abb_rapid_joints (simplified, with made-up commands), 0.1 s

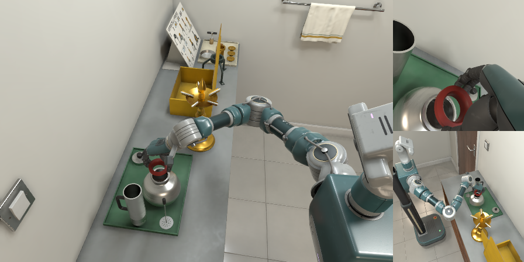R joints 62 62 -56 110 -131 83 -122, 567 -273 184, 0 -1 -100, 96 -27 0, 65, tips 15 9 125, 24 88 125, 6 88 125, -10 43 56, -22 42 51. Torso joints 705. Base. Camera 410 342 992, 3 -71 -71, -100 -7 3
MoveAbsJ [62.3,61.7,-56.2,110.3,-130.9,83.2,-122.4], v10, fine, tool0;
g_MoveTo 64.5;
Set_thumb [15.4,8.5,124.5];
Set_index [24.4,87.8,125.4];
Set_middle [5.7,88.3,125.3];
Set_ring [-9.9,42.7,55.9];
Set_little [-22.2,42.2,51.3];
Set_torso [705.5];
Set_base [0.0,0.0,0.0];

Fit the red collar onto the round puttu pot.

MoveAbsJ [60.9,61.6,-56.8,110.7,-131.9,81.8,-121.6], v150, fine, tool0;
g_MoveTo 49.6;
Set_thumb [17.5,38.5,120.2];
Set_index [22.9,72.4,124.5];
Set_middle [5.9,71.7,122.3];
Set_ring [-10.0,42.2,56.4];
Set_little [-21.6,41.5,51.9];
Set_base [-0.1,-0.1,0.0];
